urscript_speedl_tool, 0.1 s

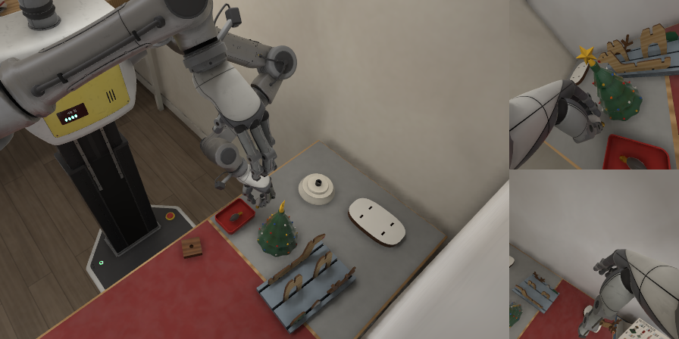R -9 461 419, 0 100 0, 67 0 -74, 104, tips 9 -10 133, 25 112 135, 7 113 135, -11 113 131. L 29 1001 659, 0 100 0, -99 0 13, 12, tips 17 -40 133, 25 -65 135, 6 -70 135, -11 -63 132. Base. Camera 1111, 2 78 62, 100 -2 0

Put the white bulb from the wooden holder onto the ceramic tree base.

speedl(in_tool([0.000, 0.000, 0.000, 0.00, 0.00, 0.00]), a=5) # right
rq_move(0) # right
set_thumb([0.000, 0.000, 0.000]) # right
set_index([0.000, 0.000, 0.000]) # right
set_middle([0.000, 0.000, 0.000]) # right
set_ring([0.000, 0.000, 0.000]) # right
speedl(in_tool([-0.124, -0.198, 0.004, -0.03, -0.04, -0.58]), a=5) # left
rq_move(255) # left
set_thumb([0.000, 0.000, 0.000]) # left
set_index([0.000, 0.000, 0.000]) # left
set_middle([0.000, 0.000, 0.000]) # left
set_ring([0.000, 0.000, 0.000]) # left
set_base([0.000, 0.000, 0.00])
